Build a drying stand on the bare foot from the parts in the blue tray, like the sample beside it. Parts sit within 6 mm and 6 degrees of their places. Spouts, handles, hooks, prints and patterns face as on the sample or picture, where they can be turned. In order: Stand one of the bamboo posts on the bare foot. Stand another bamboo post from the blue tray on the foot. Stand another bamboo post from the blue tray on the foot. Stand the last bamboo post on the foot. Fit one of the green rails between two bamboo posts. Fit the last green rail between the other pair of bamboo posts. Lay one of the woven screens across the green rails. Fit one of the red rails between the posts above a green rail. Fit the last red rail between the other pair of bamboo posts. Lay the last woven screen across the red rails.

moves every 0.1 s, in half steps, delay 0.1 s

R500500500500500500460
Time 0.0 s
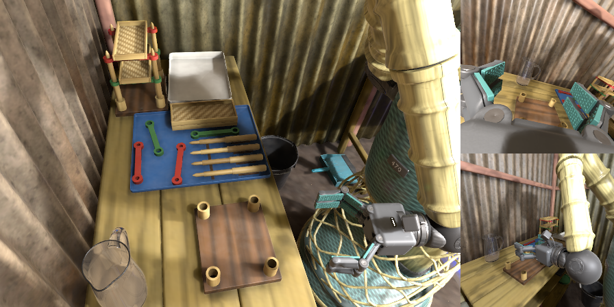C548 R545628321400507500500492600112e554525370

R494502509500500500460e511490505
R485504521500500498460e511482513
R473506539501500488460e503470540
R459510556501500476460e470466579
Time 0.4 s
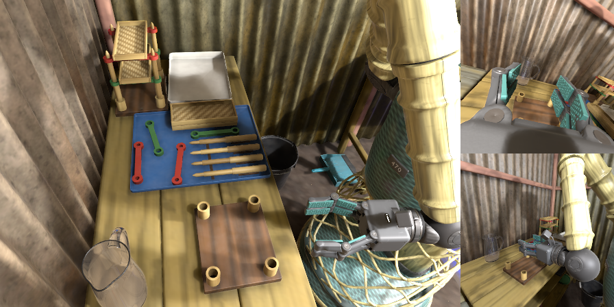C548 R543628324400508500499492600065e556524371

R455510564503500468463
R461510555502500464500
R468510544502500464500
R473508539503500462500
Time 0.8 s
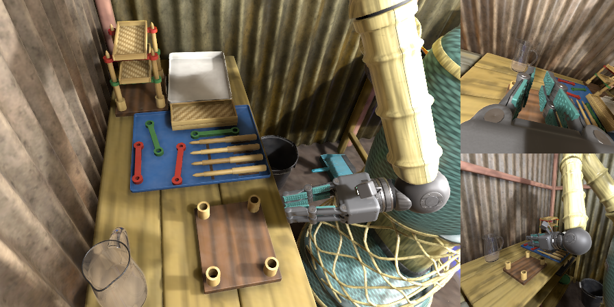C548 R534631336405531500497491600020e545518392

R473508539503500462500
R472508541503500462500
R473508539503500462500
R473506539503498462500
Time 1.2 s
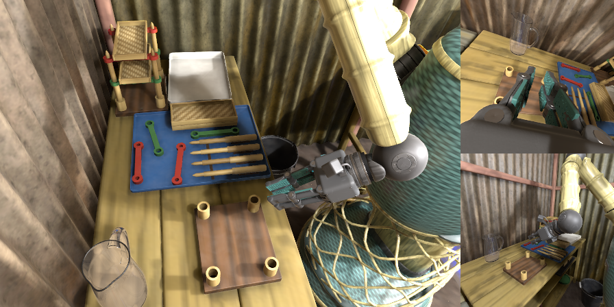C548 R528633345418557501495490599020e532520419

R473508539502498464500
R473508539502500464500
R475508537504500462500
R475506539504500462500
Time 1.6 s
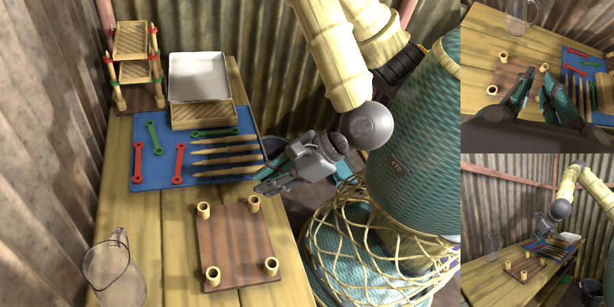C548 R523635353437577502491490599020e523527445

R473506539503500462500
R473508539502500464500
R475508539502500464500
R475506537503500462500
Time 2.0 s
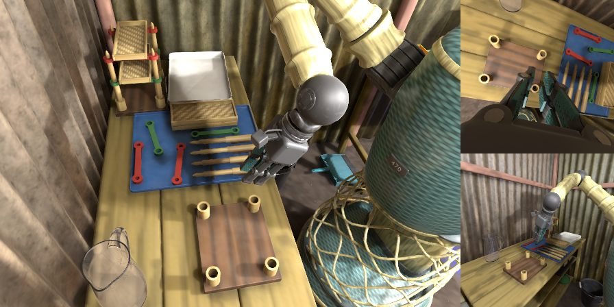C548 R517636362461592504488491599020e518537467

R475506537503500462500
R475508539504500464500e484558560
R475508539504500464500
R475508539504500462500
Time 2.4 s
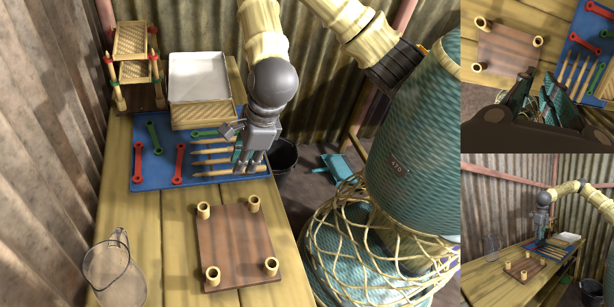C548 R512637369485599505486493599020e514549482

R475506537503500462500
R475506537502500464500
R475508537504500464500
R475508537504500462500
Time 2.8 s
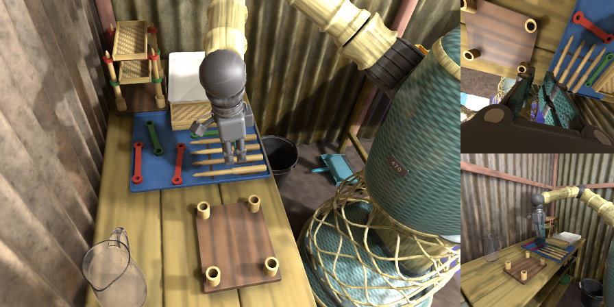C548 R506639379516598507484495599020e512560491

R475510539503500462500
R474510541502498464500
R468514550504498464500e488546516
R462520559504500464500e489552520
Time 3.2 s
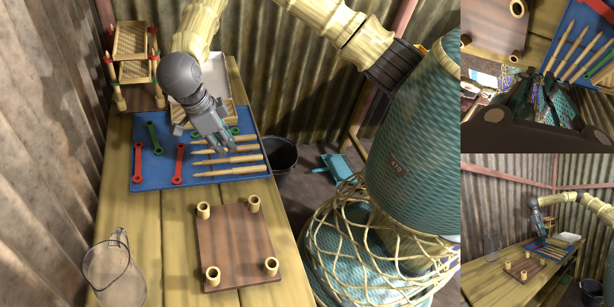C548 R500641388543590509482498598020e510569495

R468534558502500472500
R482548545501500486500
R497548524
R504534509
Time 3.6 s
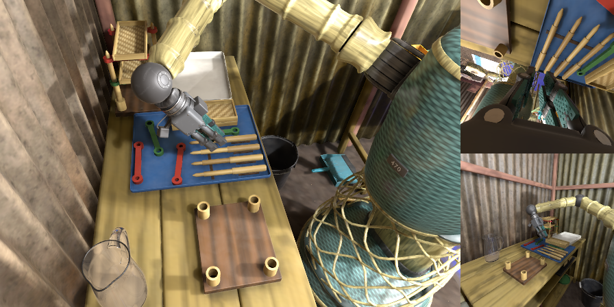C548 R495650399558581510482500598020e509578500

R506518501
R502508498
hold
hold
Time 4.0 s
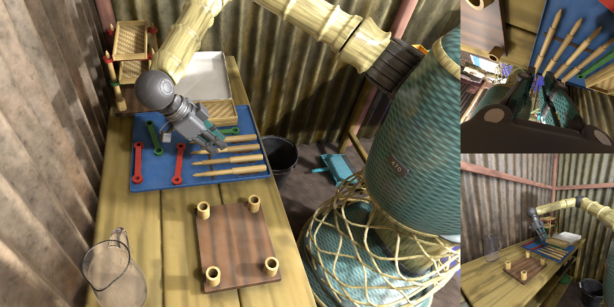C548 R495653399557581511482500598020e509580501

R502498500500500498500
hold
R502502500
R504514501
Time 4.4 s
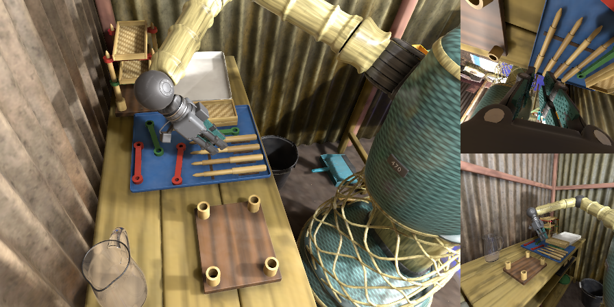C548 R495653399558581511482500598020e508580501

R510532502
R518556504
R523572507500502500500
R526578510500504500500e496536509
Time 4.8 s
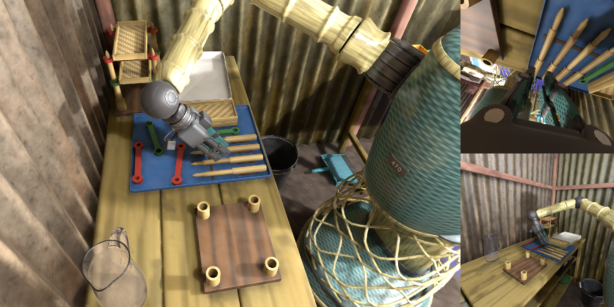C548 R498662400558581511482500598020e508583501

R524576510e496536509
R521566507500502500500e496530507
R516552502
R512534501
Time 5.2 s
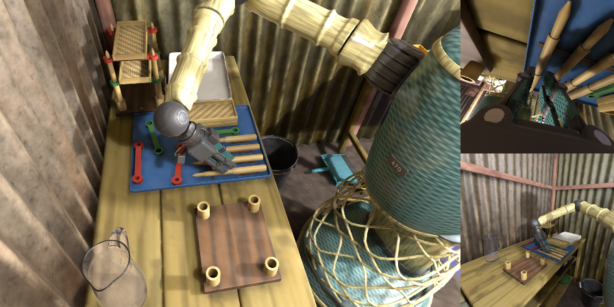C548 R503678402559580510484499599020e507590503

R506522499
R502510500
R502504500
R502500500500500500480
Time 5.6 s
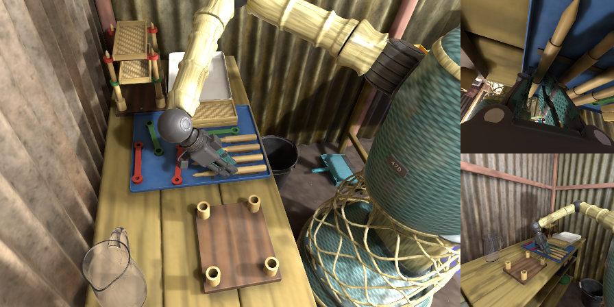C548 R504682402559580510484500599020e506592502

hold
hold
hold
hold
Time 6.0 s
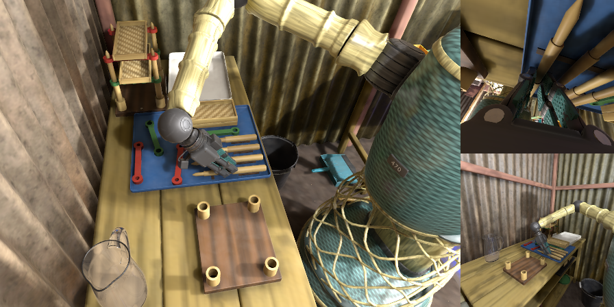C548 R504682402559580510484500599014e506592502

hold
R500484498
R499466496
R493448484499500504500
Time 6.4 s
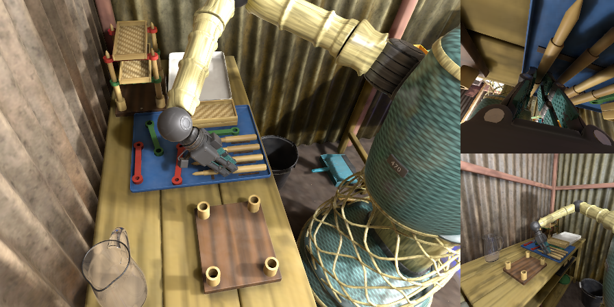C548 R504681402559580510484500599014e506591503

R487436466499500506500
R480432444498498516500
R477436427496498526500
R481440428493498533500e497454467
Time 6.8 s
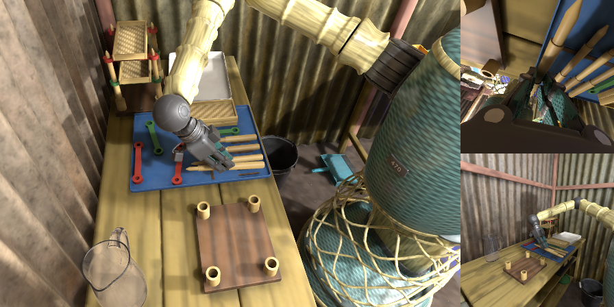C548 R500667393551585509483499599014e506584499

R486444435492498535500e503456478
R490448442492498537500
R493450441492498537500
R497454442492498537500
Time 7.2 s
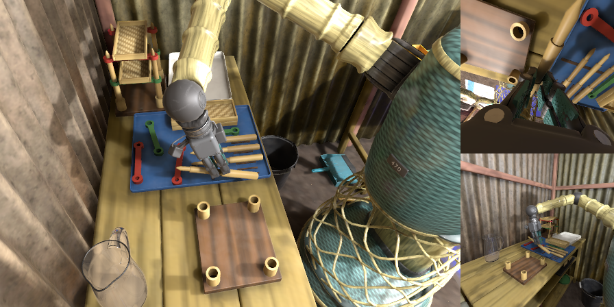C548 R498656381530595505482500598014e506573492

R498456444492498537500
R500458445492498537500
R503460443492498537500
R505462444492498537500
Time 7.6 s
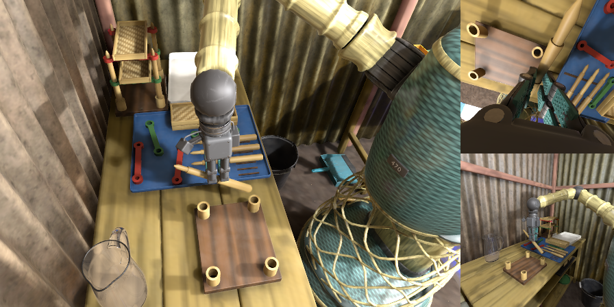C548 R497646367499600499480501598014e508562485

R506464446492498537500e509456461
R508468446492498537500e510458457
R508470446492498537500e511456451
R510472447494498538500
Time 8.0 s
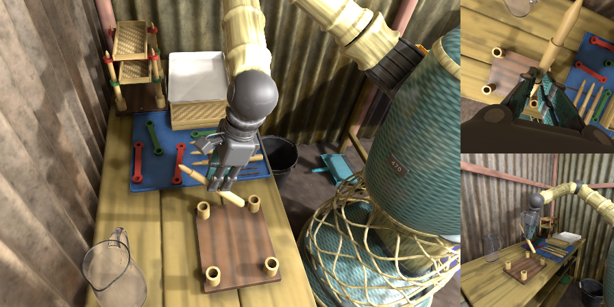C548 R498639356472596493478501598014e510552476

R512474447494498538500
R512480447492498537500
R512484447492496535500
R512486447492496537500
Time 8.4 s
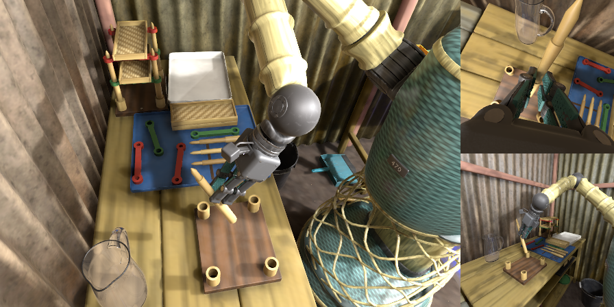C548 R500634346450586488477500597014e513542463

R513490443492498537500
R507494432492498535500e504482402
R499502424494498534500e500494391
R491522432497498524500
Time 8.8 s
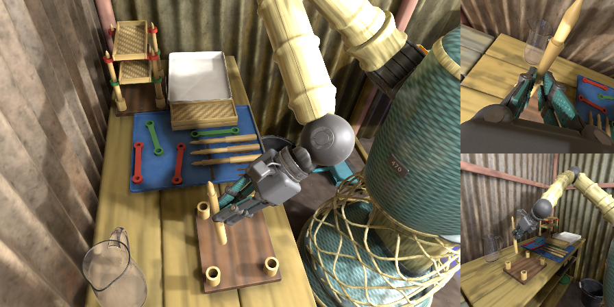C548 R502632331427566482475499597014e515536445

R487536448497500512500
R490534473
R495526493
R502514500
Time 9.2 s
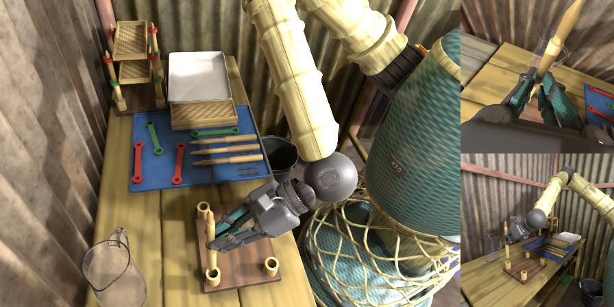C548 R500638322422560481475498597014e514538429

R502506500
R500502500
hold
hold
R502510500500498502500
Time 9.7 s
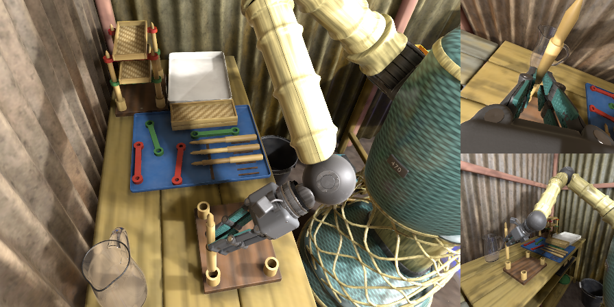C548 R500640322422560481475498597014e513540428

R504522501
R502528502
R500528500
R502526500
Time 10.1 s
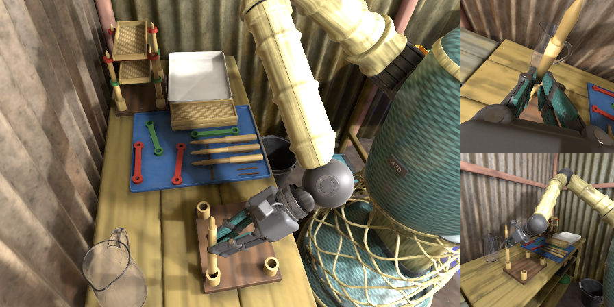C548 R501643322422559480474498597014e511542427

R502522500
R500518500
R498516502500500500500
hold
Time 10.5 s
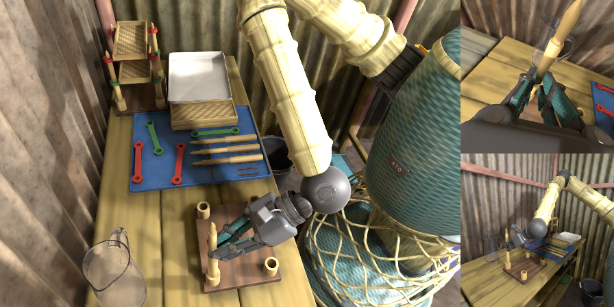C548 R501648322422559480474499596014e510544424

hold
hold
R498514500
R498524500
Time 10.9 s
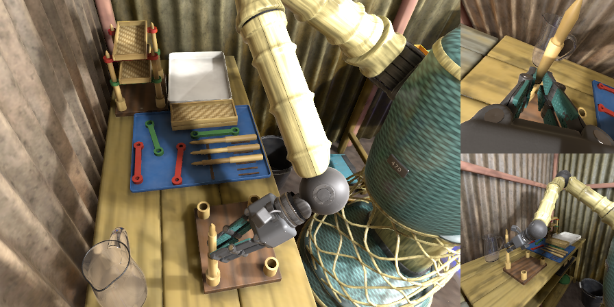C548 R501649322422559479474499596014e509545424

R498536500502500498500
R498540502503500497500
R498534502501500496500
R498524502
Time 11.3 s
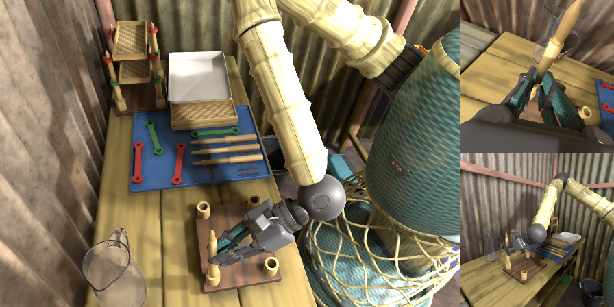C548 R501655322423560480474499596014e507549422

R498522500
hold
hold
hold
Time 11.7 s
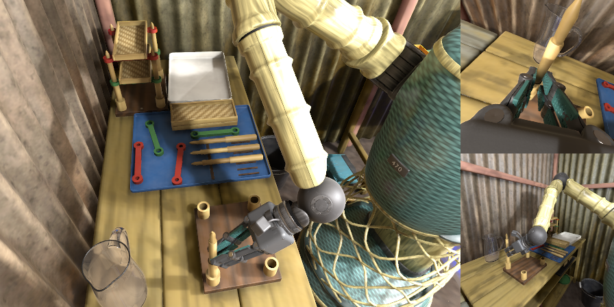C548 R501656322422559479474499596014e507549421

R498514502
R498508502503500497500
R498504502
R498500502502500498514
R500498502
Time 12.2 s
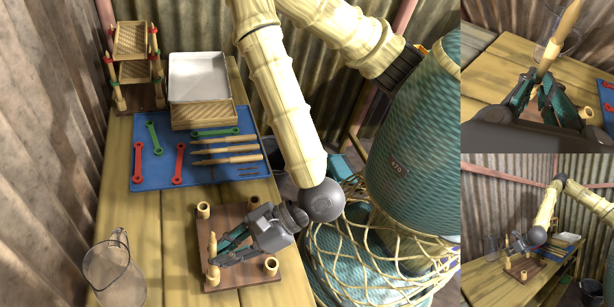C548 R501656322422559479473499596014e507549421

R500498500
hold
hold
hold
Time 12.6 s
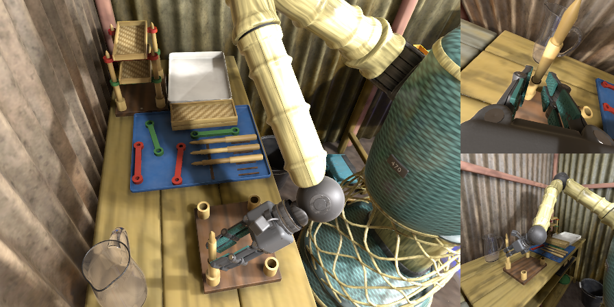C548 R501656322422559480474498596028e507549422

R514490503
R527480506
R544466516
R550462532500500498500
